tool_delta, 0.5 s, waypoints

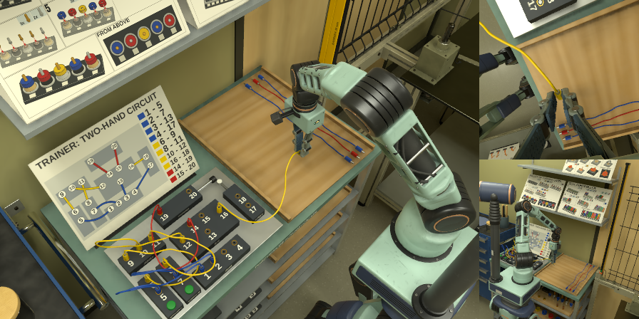R 192 1035 832, 8 100 0, -61 5 79, 13. Base. Camera 1208, 1 80 61, 100 -1 0

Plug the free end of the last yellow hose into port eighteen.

R607529482500566490487 B500500500
